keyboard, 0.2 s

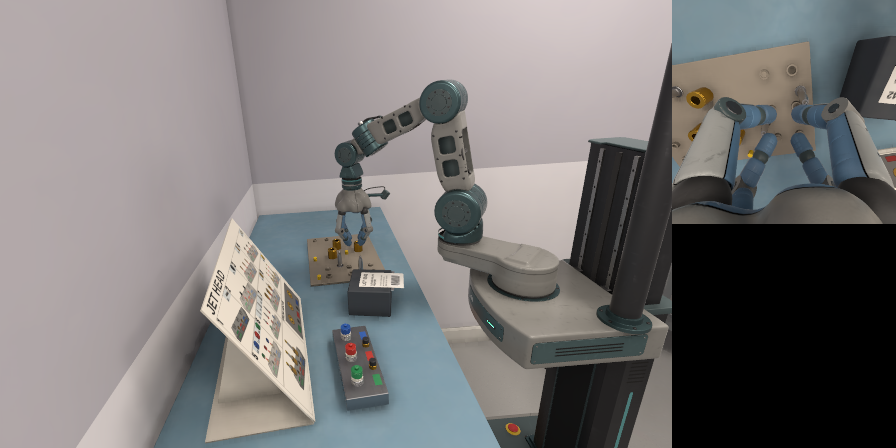R 31 446 1050, 0 100 -1, -74 0 -67, 32, tips 0 -25 157, 26 0 158, 0 26 158, -26 0 157. Base. Camera 568, -2 35 94, 100 6 0

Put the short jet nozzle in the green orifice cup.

> d5 w48 e2
